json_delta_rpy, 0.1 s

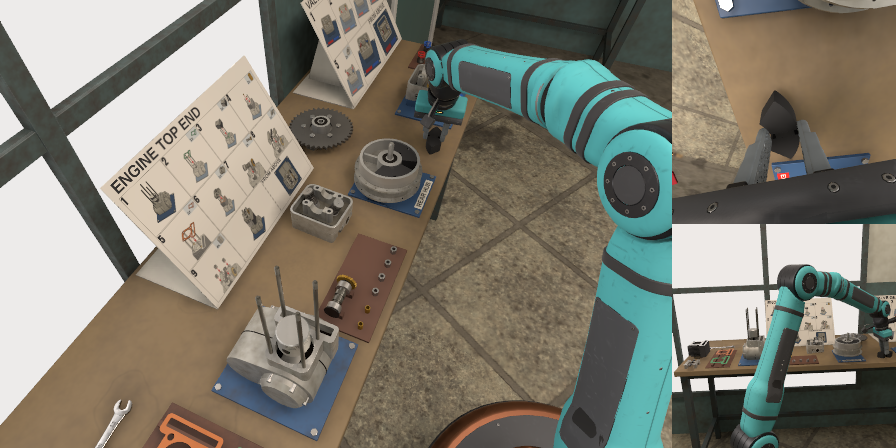R 784 -316 39, 13 -16 -98, 79 62 0, 31. Base. Camera 204 405 754, 52 -38 -77, -58 -82 1

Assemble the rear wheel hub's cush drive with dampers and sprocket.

{"arm": {"position": {"x": -0.8, "y": 1.2, "z": 21.7}, "rotation": {"roll": 0.0, "pitch": 0.0, "yaw": -0.3}, "grip": 0.19}}
